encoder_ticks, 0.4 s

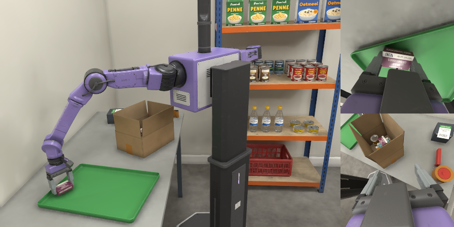R joints 82 87 90 129 -47 -55 -33, 423 -187 299, 19 71 -68, 96 -26 0, 94. L joints 109 61 -15 65 2 -43 -39, 297 688 29, -7 -1 -100, 8 -100 0, 74. Torso joints 826. Base. Camera -881 1071 777, 70 -63 -35, -68 -73 -4
2987,3039,3073,3510,1509,1421,1673,94,3286,2746,1881,2782,2070,1560,1601,74,826,0,0,2048

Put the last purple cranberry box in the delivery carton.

2987,3037,3073,3510,1507,1421,1675,94,3404,2729,1785,2832,2064,1547,1609,71,826,0,0,2048
